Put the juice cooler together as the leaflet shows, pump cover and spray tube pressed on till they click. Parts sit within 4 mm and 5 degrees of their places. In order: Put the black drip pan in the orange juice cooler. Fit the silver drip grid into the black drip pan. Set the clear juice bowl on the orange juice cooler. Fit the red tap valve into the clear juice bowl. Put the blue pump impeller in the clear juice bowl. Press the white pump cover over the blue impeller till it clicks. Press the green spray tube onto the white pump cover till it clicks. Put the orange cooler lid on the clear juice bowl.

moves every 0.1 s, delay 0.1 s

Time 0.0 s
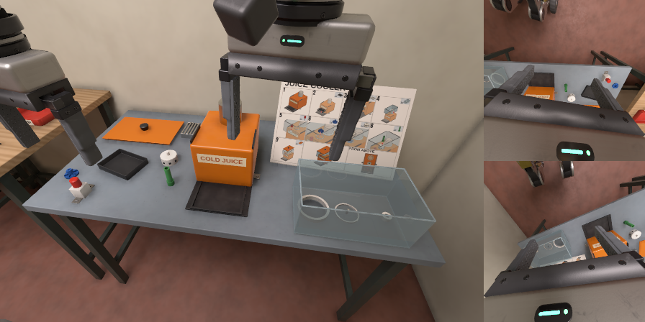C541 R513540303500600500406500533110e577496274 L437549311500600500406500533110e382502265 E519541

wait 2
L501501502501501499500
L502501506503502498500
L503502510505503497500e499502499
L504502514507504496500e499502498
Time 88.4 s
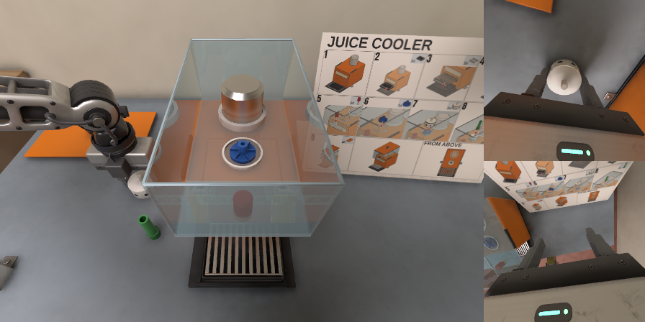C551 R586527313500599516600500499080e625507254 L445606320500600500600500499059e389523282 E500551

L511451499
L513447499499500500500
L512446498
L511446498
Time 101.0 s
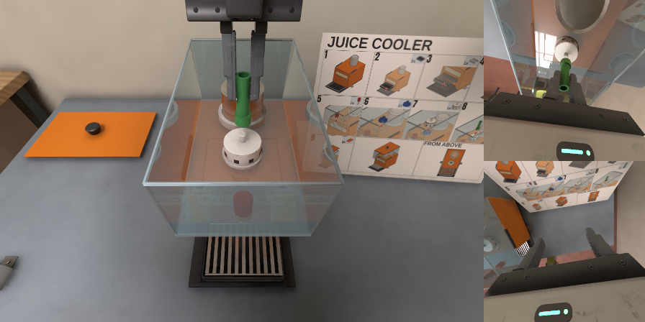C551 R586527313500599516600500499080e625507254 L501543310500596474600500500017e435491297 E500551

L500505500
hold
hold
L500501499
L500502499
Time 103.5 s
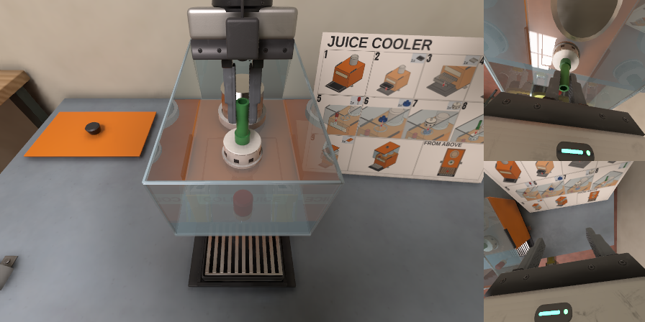C551 R586527313500599516600500499080e625507254 L501551310500597474600500500017e434494299 E500551

L500497500
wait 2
L500499500
L501500500500499500515
hold
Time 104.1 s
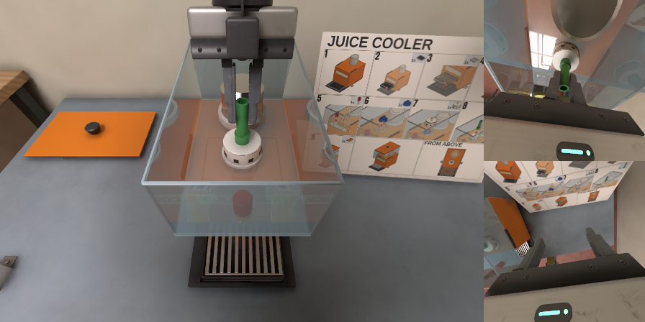C551 R586526313500599516600500499080e625507254 L501551310500597474600500500017e434494299 E500551

L500500500
hold
L499499500
L500488500
L500475500
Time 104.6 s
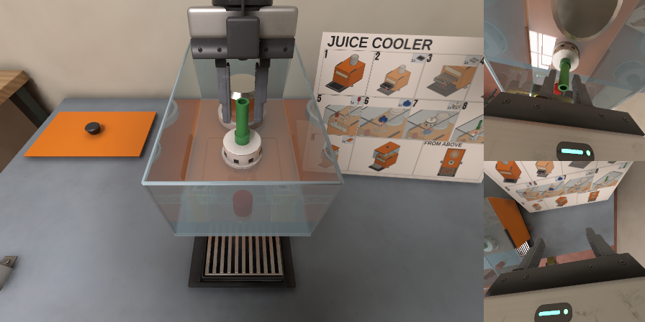C551 R586527313500599516600500499080e625507254 L501551310500597474600500501032e434494299 E500551

L496463501
L488458504500501500500
L472467510502501500500
L457481516503502500500
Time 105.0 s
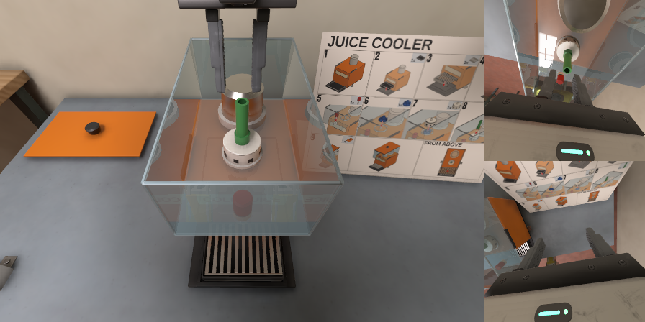C551 R586527313500599516600500499080e624507254 L499537311500597474600500500032e433489296 E500551

L449491520503503499500
L448496522504503499503
L450503522505503500500e467506489
L451510523505503500504e470508490
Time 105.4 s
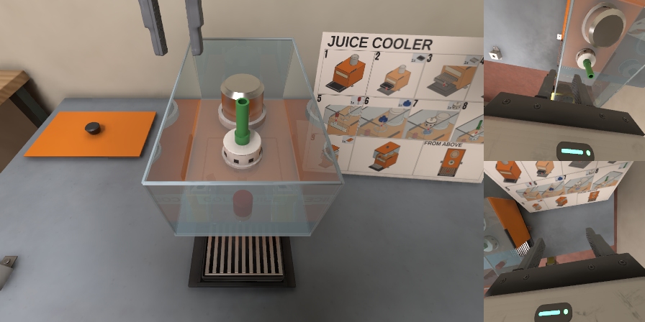C551 R586527313500599516600500499080e625507254 L479531319501598479600498497035e419490292 E500551

L454518524505504500500
L456526524505503500506
L459531523505503500500
L461533523504503500505
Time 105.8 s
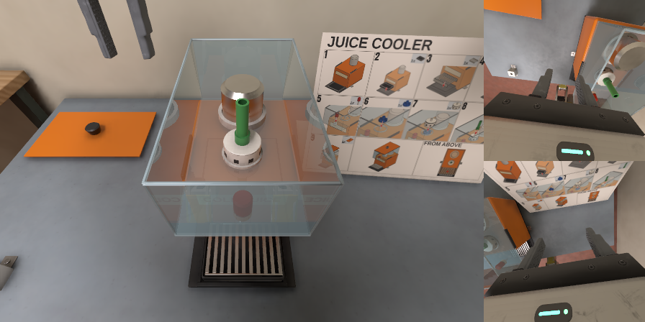C551 R586527313500599516600500499080e625507254 L459538329501599487600498492045e406495288 E500551

L462534522503502500500
L463534522503501500506
L463535522503502501500
L463535522503502501506
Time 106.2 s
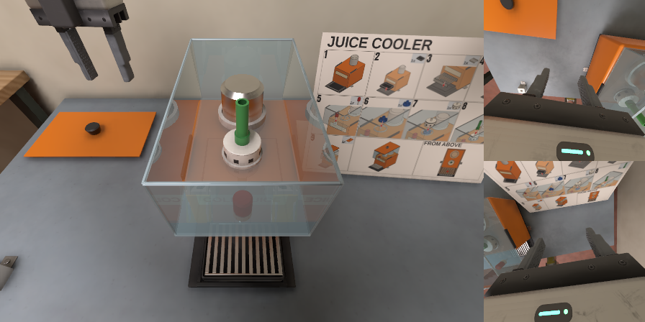C551 R586527313500599516600500499080e625507254 L443553338501600491599498489056e398504286 E500551

L463535521503501500500e491515497
L462535521503501500500e493514498
L462535521503501500500
L462535521502501500500
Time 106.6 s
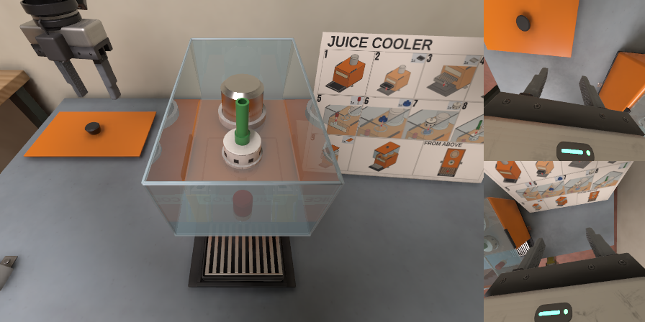C551 R586527313500599516600500499080e625507254 L427568348500600495599499486062e395511286 E500551

L462535521502501500500
L463534521502502500503
L464533521
L466531520502501500500
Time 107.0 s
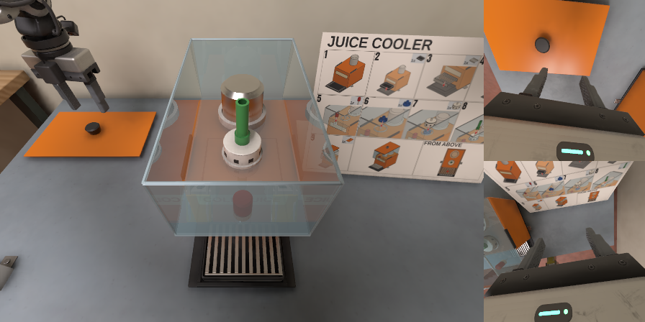C551 R586527313500599516600500499080e625507254 L410583357500600497599499484065e395519288 E500551

L473524516
L481517511502500501500
L491508506
hold
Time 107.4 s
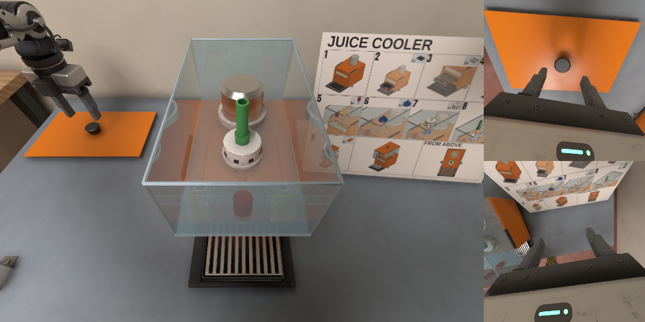C551 R586527313500599516600500499080e625507254 L398593363500600499599500483065e400526292 E500551

hold
L500500500
L500502500
L500509501500501500500
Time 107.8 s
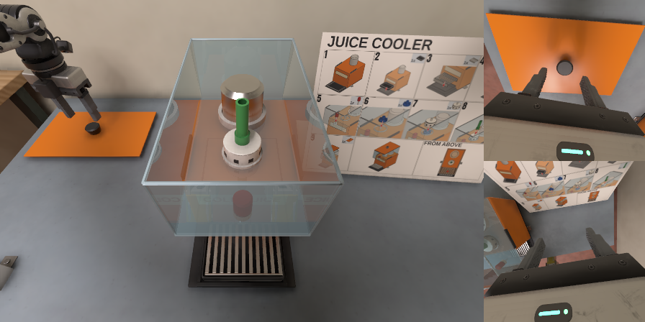C551 R586527313500599516600500499080e625507254 L398594364500600500599500483065e400527293 E500551

L501517502
L501522502
L501523502
L501519501
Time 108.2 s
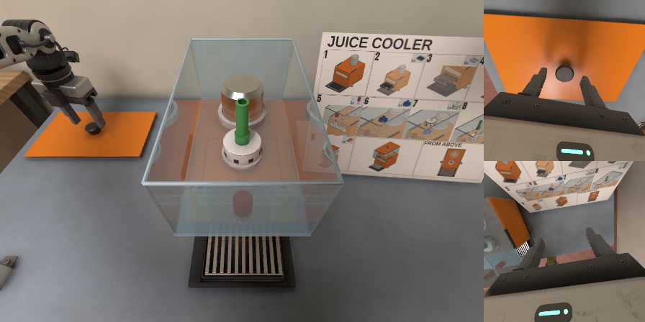C551 R586527313500599516600500499080e625507254 L398602364500600500598500483065e402530294 E500551

L500514500
L500507500
L500503500
hold
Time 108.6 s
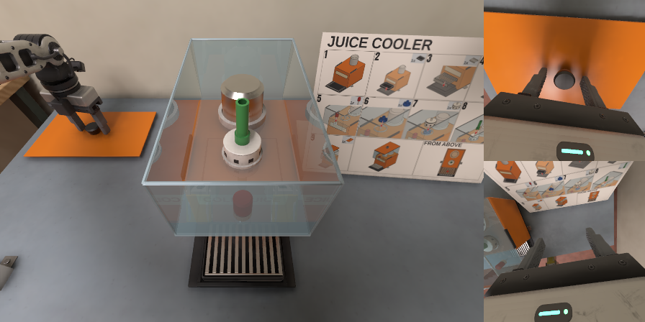C551 R586527313500599516600500499080e625507254 L398607364500600500598500483065e403534295 E500551

L500500500500500499460
L500500500500500500460
L500500500500500500473
hold
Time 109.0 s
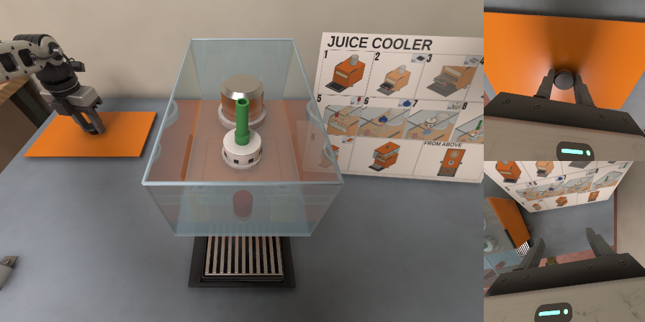C551 R586527313500599516600500499080e625507254 L398607364500600500598500482036e403534295 E500551

hold
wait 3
L500487500
L501472499500502500500
L504457495500508500500
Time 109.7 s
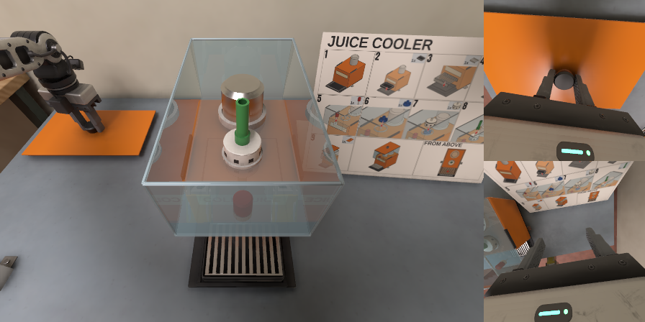C551 R586527313500599516600500499080e625507254 L398603364500600500598500482036e403533294 E500551

L508449491500514500500
L510445488500518500500
L513445487500518500500e488470486
L515447487500518500500
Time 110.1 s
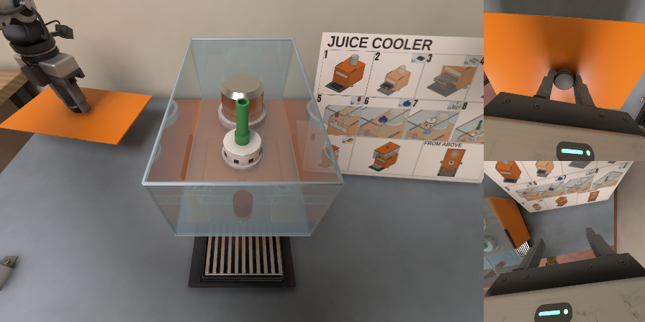C551 R586527313500599516600500499080e625507254 L401582360500600500592500462036e396522289 E500551

L517448487500519500500
L519449486499519500500
L523450485499518500500
L526452484500518499500
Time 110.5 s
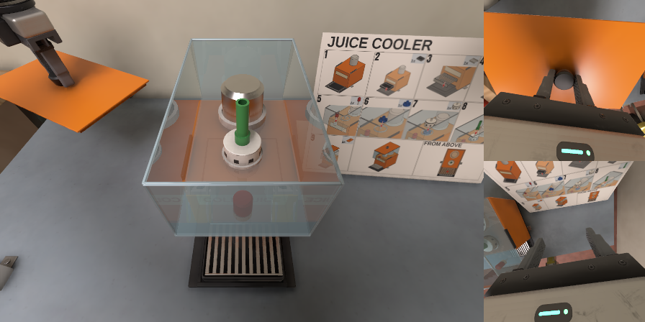C551 R586527313500599516600500499080e625507254 L409560355500600500578500438036e394512285 E500551

L529455483500519499500
L532458483500519500500
L536460482500518500500
L539464481500518500500e510481500
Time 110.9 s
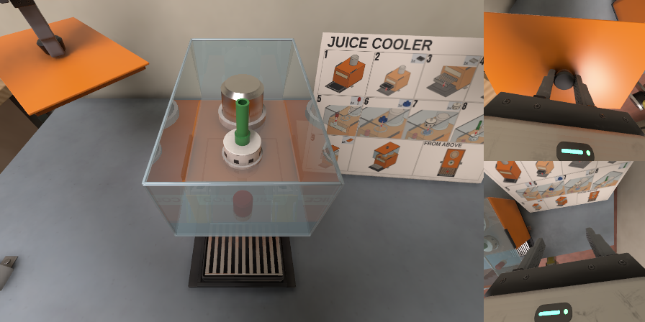C551 R586527313500599516600500499080e625507254 L422542347500600501558500419036e394504282 E500551

L541468480499518500500e512481501
L544473480499517500500e514483503
L547477480500516500500
L549482479500515500500
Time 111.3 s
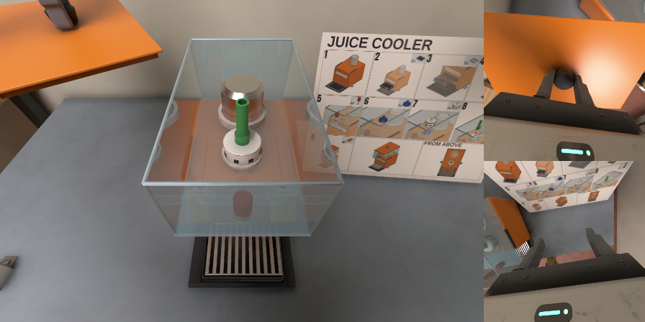C551 R586527313500599516600500499080e625507254 L440529339500600500535500406036e399497283 E500551

L550486478500515500500e519481503
L551492478500514500500e521480503
L551495478500513500500e523485506
L551499479500513499500e524491509
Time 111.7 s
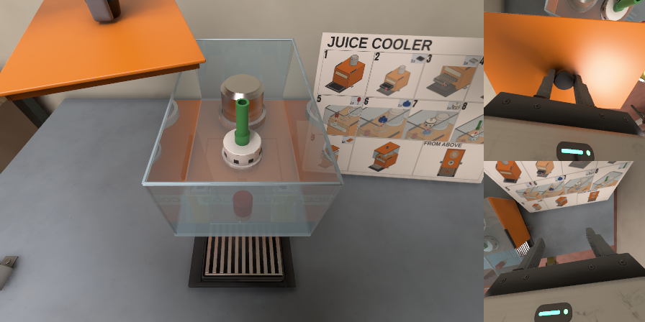C551 R586527313500599516600500499080e625507254 L461524329499600500514501401036e407490285 E500551

L551503479500513499500e526492510
L552506478500512500500e529493511
L551508478499511500500e531495511
L549510480499510500500e532497510
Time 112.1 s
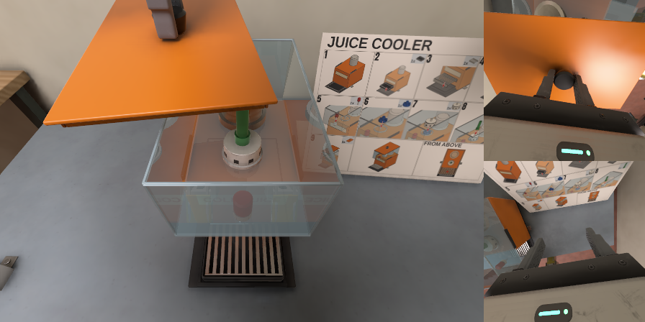C551 R586527313500599516600500499080e625507254 L483526320499600500496500400036e418486289 E500551

L545512481500510499500e530498509
L534513485500507499500e522500507
L520513491500504500500e514502505
L508508497500502500500
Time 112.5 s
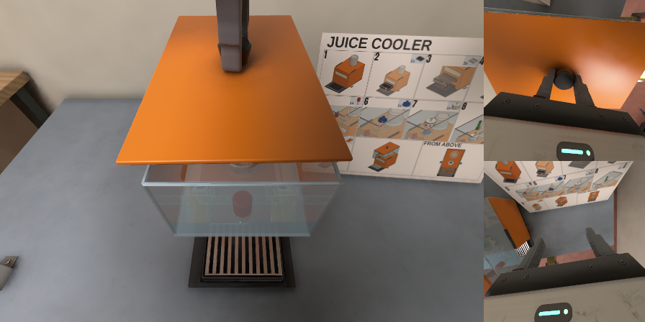C551 R586527313500599516600500499080e625507254 L500531313500600500484500401036e431485293 E500551

hold
L500499500
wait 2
L500500501501500498500
L501500502502500496500
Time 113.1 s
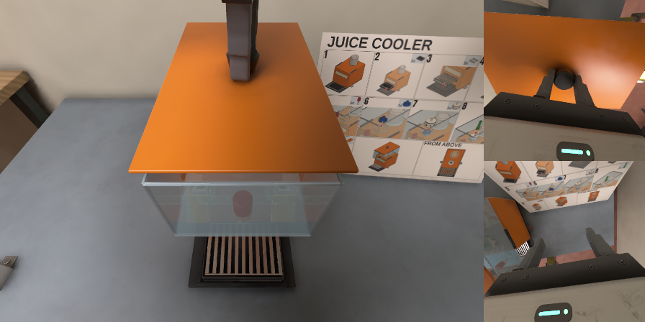C551 R586527313500599516600500499080e625507254 L501533312500600500483500402036e432486293 E500551

L501503501
L500506500
L498505499
L497502497
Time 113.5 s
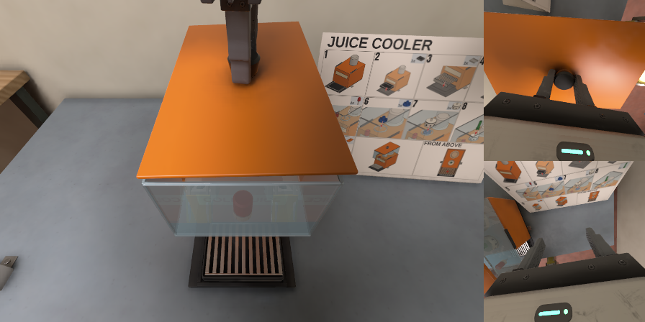C551 R586527313500599516600500499080e625507254 L502534313503600502483502402036e430486294 E500551

L498503498499500502500
L500505499498500503500
L501506500498500503500
L501505501
